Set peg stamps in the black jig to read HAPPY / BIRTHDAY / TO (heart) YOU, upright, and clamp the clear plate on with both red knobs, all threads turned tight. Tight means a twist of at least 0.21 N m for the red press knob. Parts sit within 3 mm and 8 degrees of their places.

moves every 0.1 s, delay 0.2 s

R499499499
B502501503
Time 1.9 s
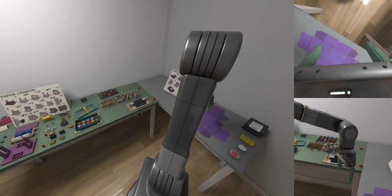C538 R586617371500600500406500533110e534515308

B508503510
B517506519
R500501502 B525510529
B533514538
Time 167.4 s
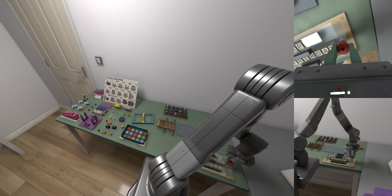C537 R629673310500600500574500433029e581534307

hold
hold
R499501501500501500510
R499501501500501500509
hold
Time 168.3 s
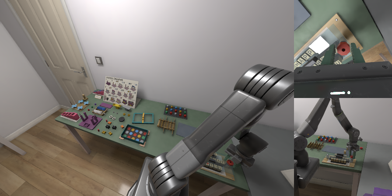C538 R628673310500600500560500420038e581535307

R500499500500449500500
R499499500500448500500
R498499500500448500500
R499500500500449500500
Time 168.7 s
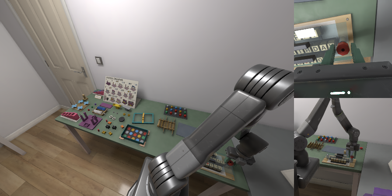C538 R629673310500600500595500469038e582535307

R499500500500449500500
R499499500500448500500
R499499500500448500500
R499499499500449501500
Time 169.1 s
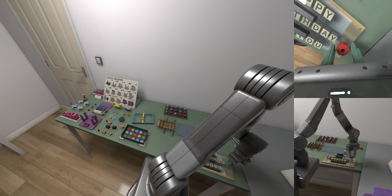C538 R629673310500600500589500545038e582535307

R499500499500449501500
R499500500500448500500
R499499500500448500500
R499499500500448500500
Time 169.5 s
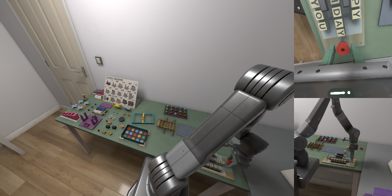C538 R629673310500600500531500595038e582535307

R499499500500449500500
R499500500500449500500
R499500500500448500500
R499499499500448500500
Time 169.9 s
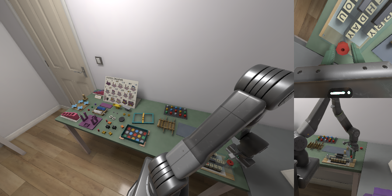C538 R629673310500600500455500589038e582535307

R499499499500448500500
R499499500500449500500
R499500500500449500500
R499499500500448500500
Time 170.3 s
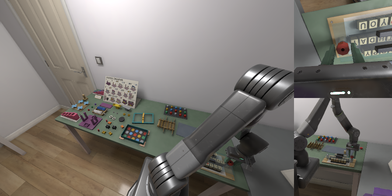C538 R629673310500600500405500530038e582535307

R499499500501448500500
R499499500501448500500
R499500499500449500500
R499500500500449499500
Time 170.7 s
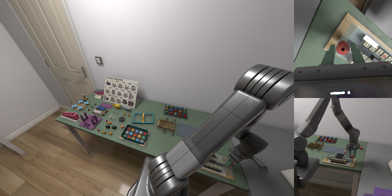C538 R628673310500600500411500454038e582535307

R499499500500448500500
R499499500500460500500
R499499500500481500500
hold
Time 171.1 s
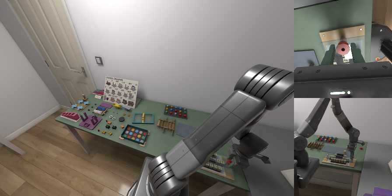C538 R628673310500600500469500405038e582535307

hold
R499500500500500499462
hold
hold
